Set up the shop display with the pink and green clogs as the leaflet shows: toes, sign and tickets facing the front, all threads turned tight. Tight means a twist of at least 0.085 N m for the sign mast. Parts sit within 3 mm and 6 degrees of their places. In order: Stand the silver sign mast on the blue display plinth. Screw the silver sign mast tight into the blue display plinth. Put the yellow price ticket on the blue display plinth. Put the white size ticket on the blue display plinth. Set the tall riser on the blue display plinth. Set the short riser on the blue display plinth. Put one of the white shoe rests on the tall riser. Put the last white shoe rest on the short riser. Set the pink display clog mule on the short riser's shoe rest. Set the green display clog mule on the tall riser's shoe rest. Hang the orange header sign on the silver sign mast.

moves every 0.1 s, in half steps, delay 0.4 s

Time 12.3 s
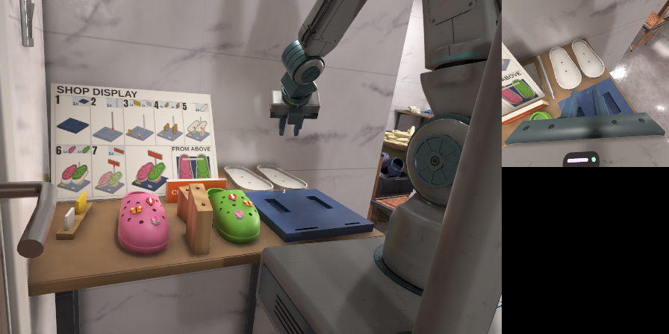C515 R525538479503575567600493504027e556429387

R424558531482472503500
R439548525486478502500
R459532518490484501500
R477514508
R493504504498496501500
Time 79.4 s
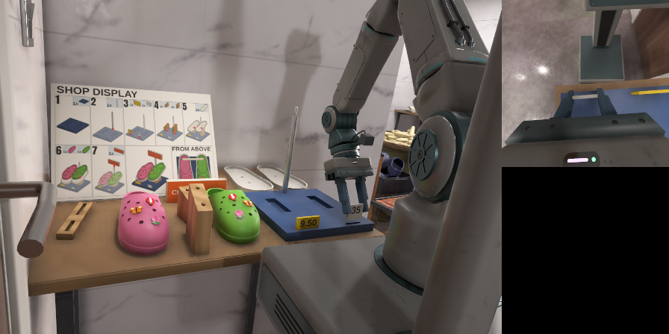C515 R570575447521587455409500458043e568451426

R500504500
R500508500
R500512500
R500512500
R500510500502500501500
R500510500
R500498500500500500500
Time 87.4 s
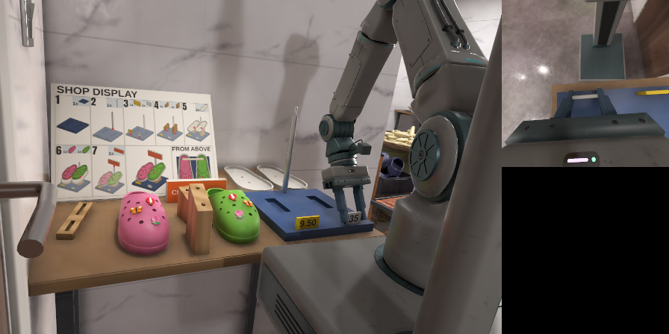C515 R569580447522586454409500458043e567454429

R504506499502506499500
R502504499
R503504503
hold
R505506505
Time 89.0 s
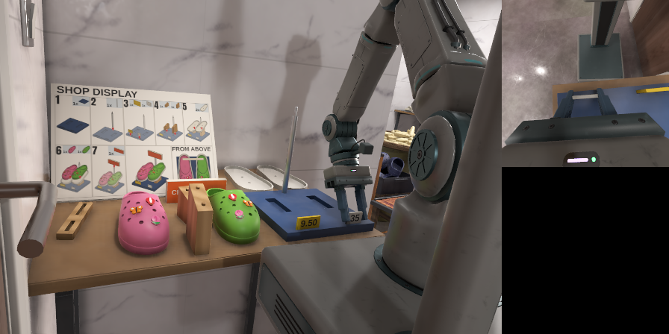C515 R570580448519586454408499460043e569455430

R499506496498498499500
hold
R499506498498498501500
hold
R499506498500498500500
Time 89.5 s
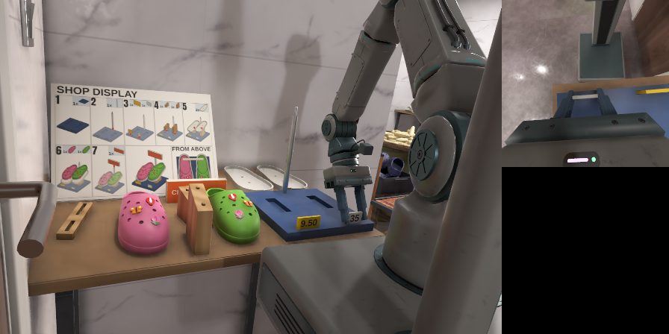C515 R570580447520587455409500459043e568454429

R503506497
hold
R503504495
R505504495
R509506493
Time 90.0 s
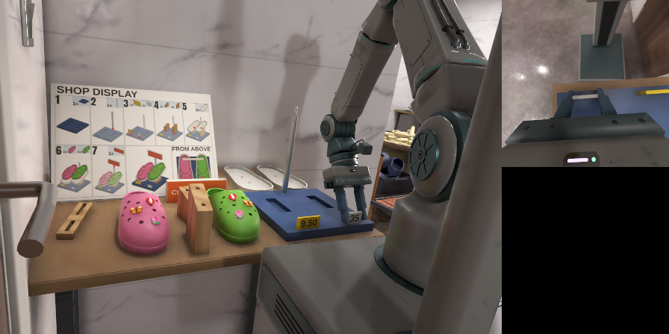C515 R570580447521586454409500458043e568455429

R508504492
R509504489
R511506487
R509506489498500499500
R504504493498502499500
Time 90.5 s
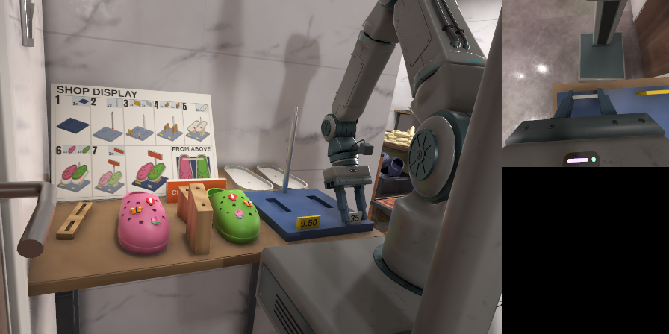C515 R570580447520587455409499458043e568454429

R503502495498504499500
R499500498498506499500
R498498501
R498500501
R498504501498498501500
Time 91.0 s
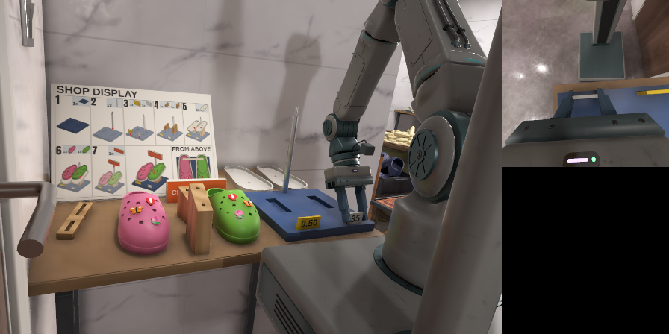C515 R570580447520587456409499459043e568454429

R498506501
R498508501500496500500
hold
R498506501
R500506500
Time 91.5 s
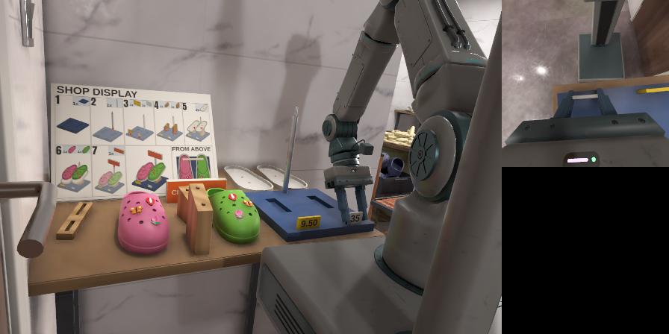C515 R570580447520587454408499460043e568454429

R499506498
hold
R497504497
R496504495
hold
R496506493
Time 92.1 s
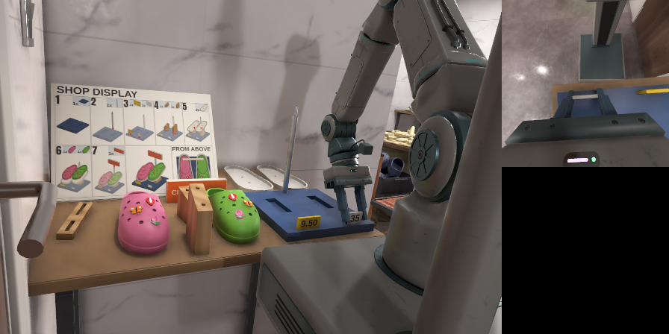C515 R570580447521587454409500458043e568454429

R495504491
R493504491
R491506490
R489506491
R489506491
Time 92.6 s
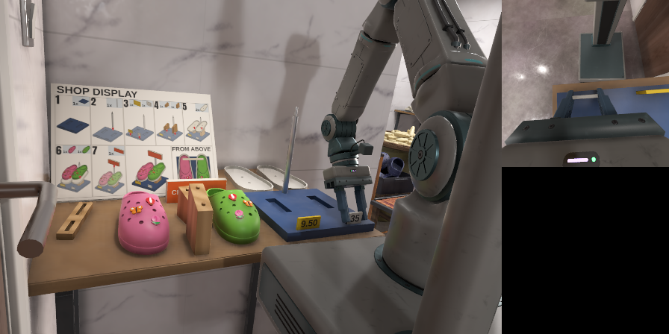C515 R570580447521587455409500458043e568454429

R492506494
R497506497
R499506498
R502504499
R502506501501498502500
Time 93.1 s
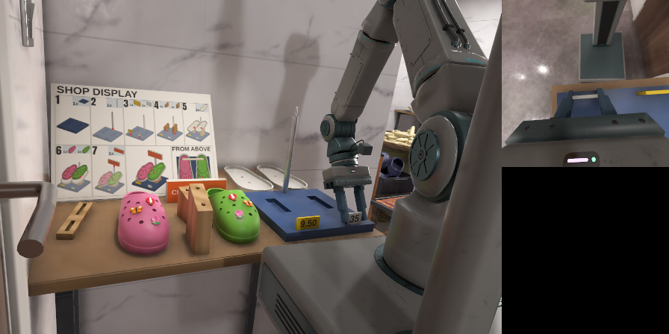C515 R569580447521587455409500458043e567454429

R503506503
hold
R501504502500502500500
hold
hold
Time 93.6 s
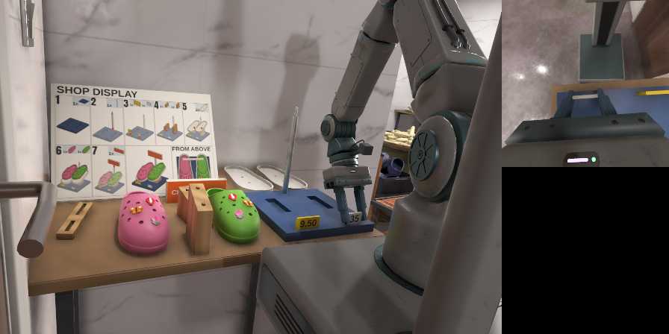C515 R570580447520587455409499458043e568454429

R498506501
R497506503
R494504502
R495506504
R493506504
R491504507
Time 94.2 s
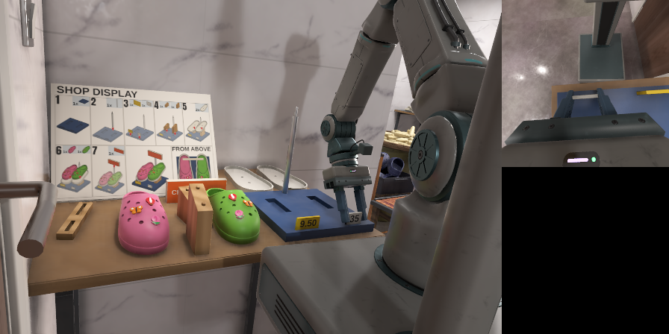C515 R570580447521586454409500458043e568454429

R490504507
R488506510
hold
R490504509
R493504506
R497506503503502503500
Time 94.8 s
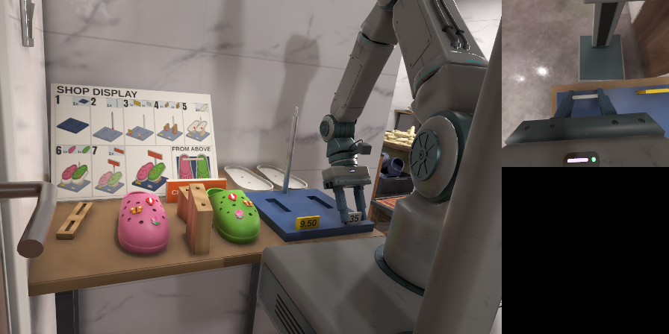C515 R569580447521586453409500459043e567455430

R500506500
R502504499502502501500
R503504497
R505504496501500502500
R503506497501498502500
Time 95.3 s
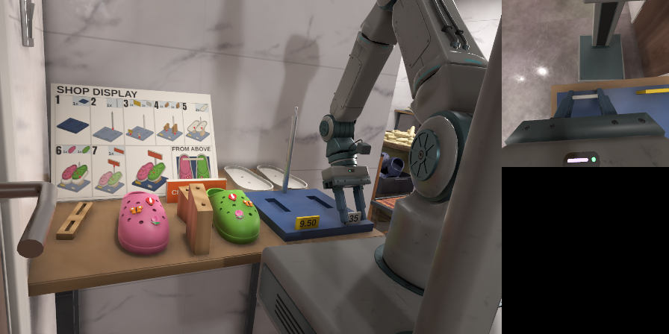C515 R569580447520586453409500459043e567455430

R504504499500498500500
hold
R502506499
R502506501
R503506503
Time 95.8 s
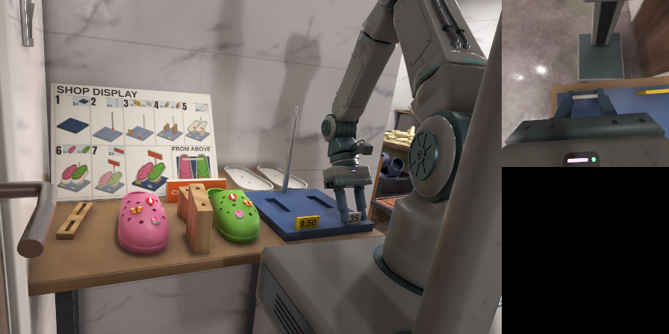C515 R569580447519587454409499459043e568454429

R505504503
R504504505
R504506507
R507506509
R509506510
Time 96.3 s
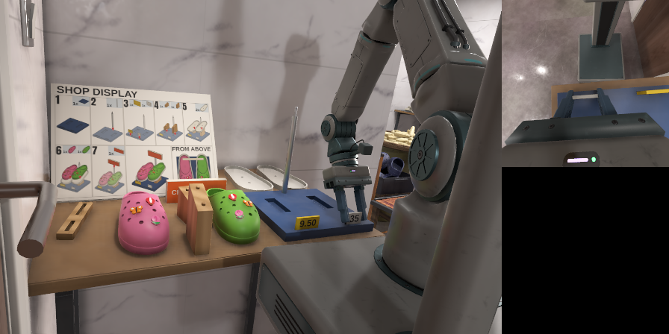C515 R570580447520586454409499459043e568454429

R510504512
R509506510
R503506503502502499500
R501506502502504499500
R498504499
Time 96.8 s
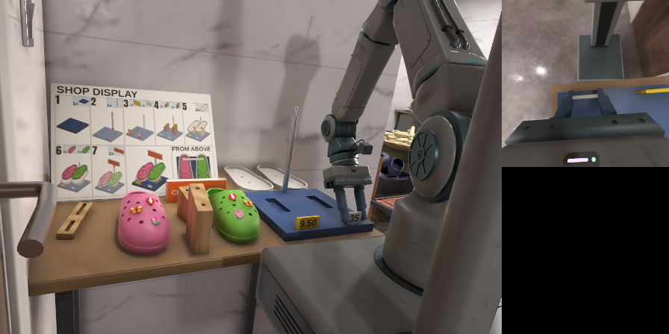C515 R570580447519586453409498459043e568455430

R498504499502500499500
R497506497
R497504497501496502500
R499504498
R499506498
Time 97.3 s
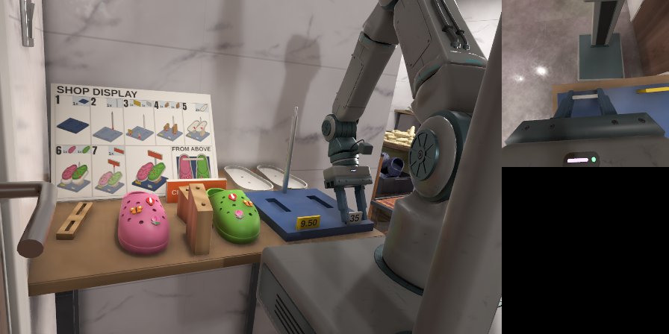C515 R570580448520586454408499460043e568455430

R500506500
R502504499
R504506501
R506506500
R506504500
R508504500
R510506497
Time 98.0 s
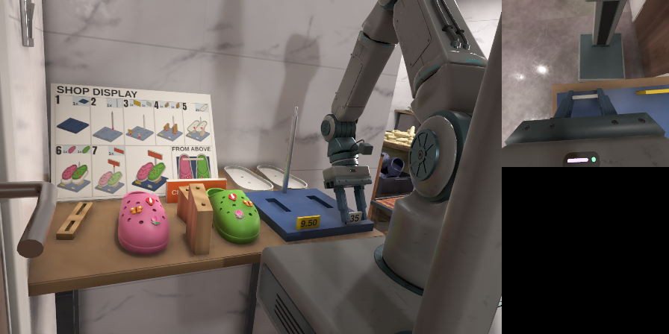C515 R570580447520587454409499458043e568454429

R512506497
R514504498
R515504496
R512506497
R505506496
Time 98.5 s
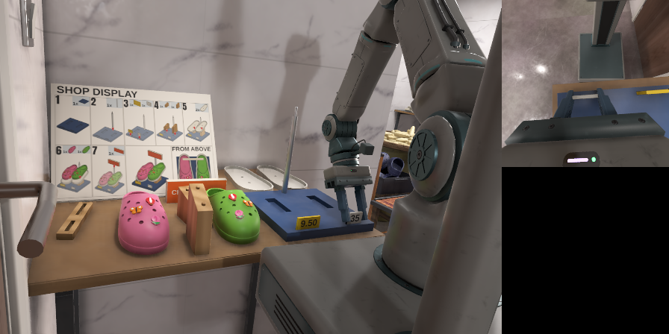C515 R570580447520587455409499458043e568454429

R499506498
R499504498
R498504499
hold
hold
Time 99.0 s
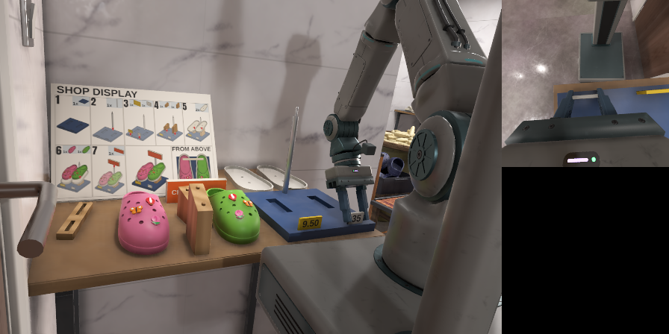C515 R571580447520587455409499458043e569454429

R500500500500500500510 B500500500
hold
hold
hold
R499498502
R495490505
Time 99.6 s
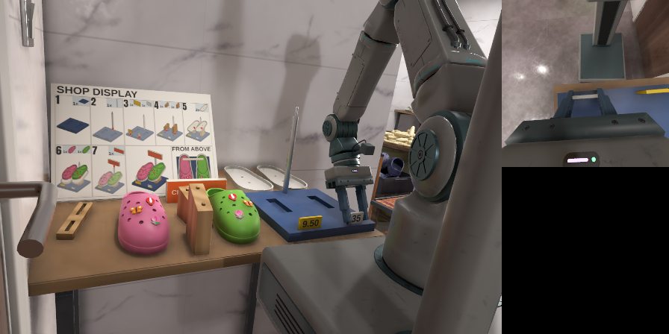C515 R571580447521587455409500458045e568454429

R492478510
R489460520
R484450523498506501500
R476452519496514501500
R470462510494520502540
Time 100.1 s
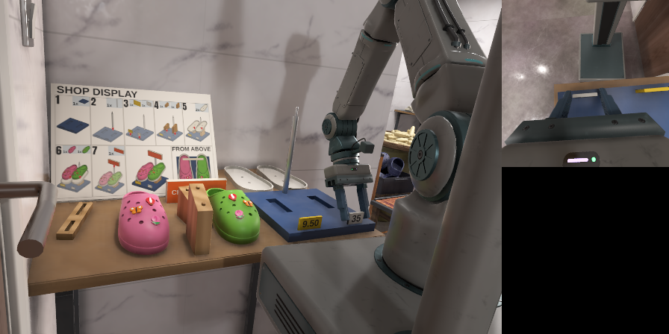C515 R570579448520587455409499458053e568454429

R461472500494528502540
R454480492493534504540
R452486484491538505519
R449488481490538503500
R441490475492538502500
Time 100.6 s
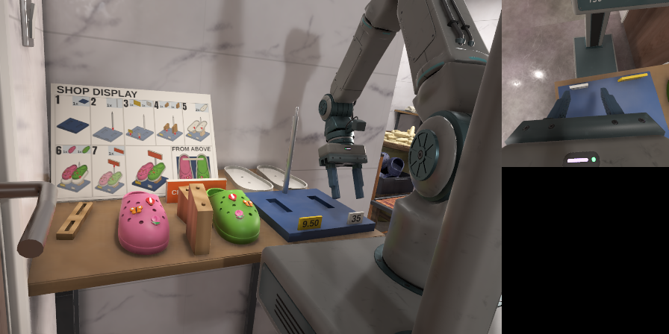C515 R564567452514586450405497469074e568450425

R436494470493536504500
R437494468493536504500
R437494468491536505500
R435494468491538505500
R435496468493538504500
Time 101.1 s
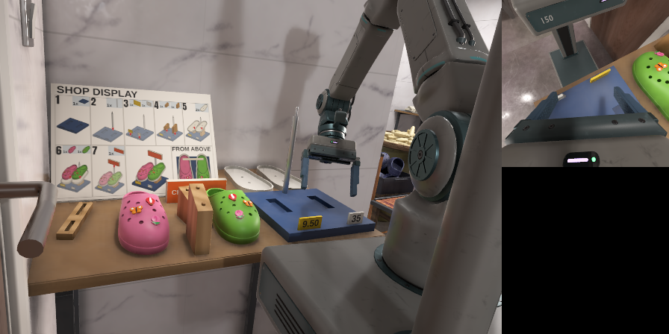C515 R549564447493582443400494503108e567450425

R435494468492536502500
R435494468493536504500
R434496471493538504500
R436494470491538505500
R433494469491536505500
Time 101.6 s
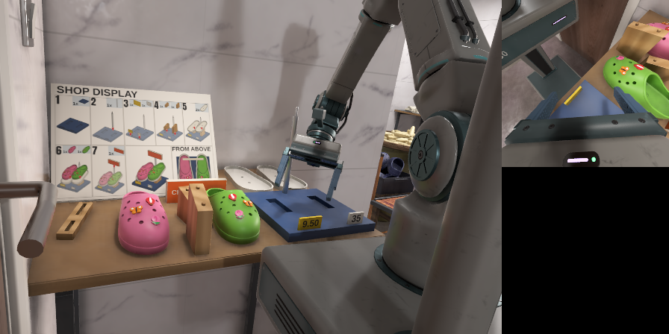C515 R532562438471577443407492537108e566447422

R431496469493536504500
R431498469492536502500
R431498469493538504500
R427498468493538504500
R429498468493536504500
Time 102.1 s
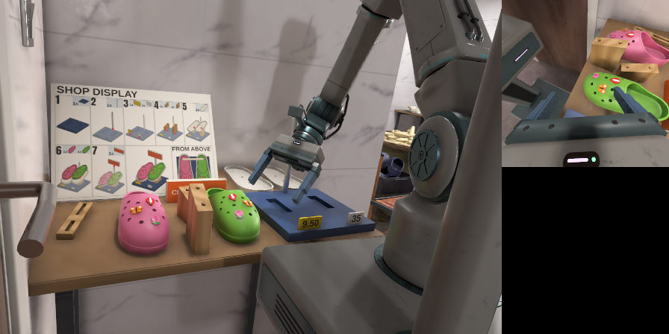C515 R514561430450571451426493566108e565444418

R431498469493534504500
R441498475495530504500
R458498483497522503500
R474500489496514501500e503502503
hold
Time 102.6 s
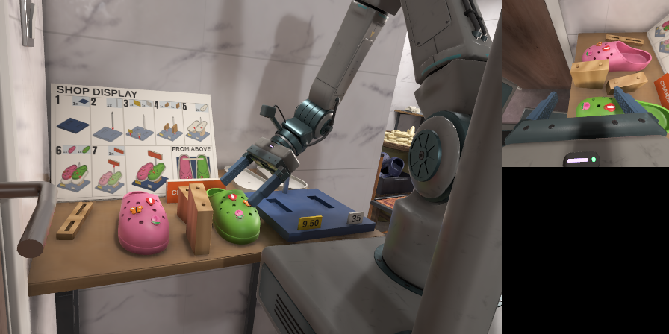C515 R495560422433566466452497588108e563442416

hold
R500498500
hold
hold
R496504499
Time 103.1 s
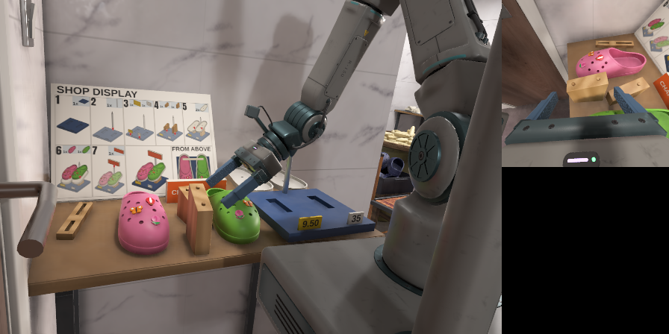C515 R487560418428564474466500594108e562443416

R489508497501500502500
R478516494
R471522492
R469524492
R473522491
R477520492502498501500
R479518493
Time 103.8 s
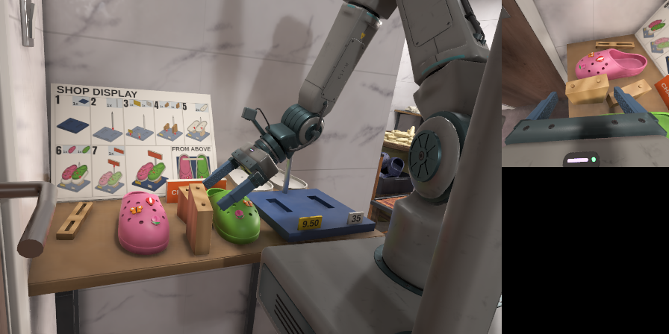C515 R485562417428564474466500594108e561445418

R484514496500500500500
R491508496
hold
hold
hold
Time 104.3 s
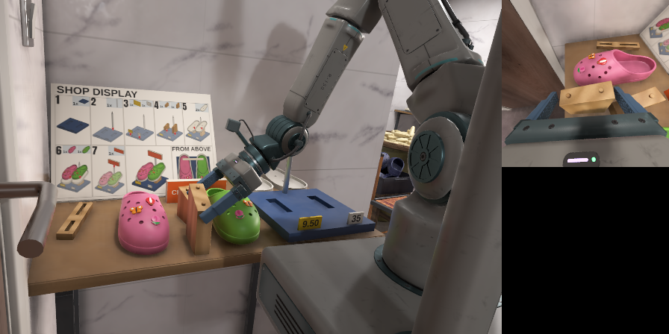C515 R477568415427564474465499594108e556451424

R500500500500500500460
R500500500500500500460
R500500500500500500460
R500500500500500500490
R500494500500500500490
R500484500500500500490
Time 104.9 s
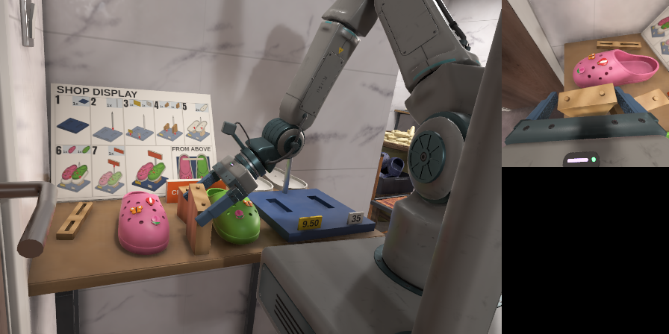C515 R476569415428564474465499594100e555452425

R502464501
R507446504
R520432513
R538428525500498500500
R554430537500496500500
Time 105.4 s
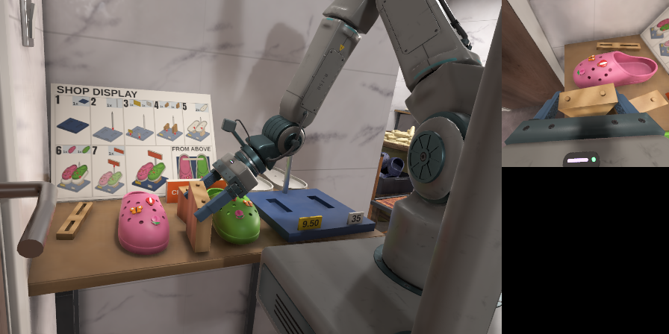C515 R476567415428564474465499594090e556450424

R565436546500496500500
R569450554
R571464561498498501500
R574476567498496501500
R577484570
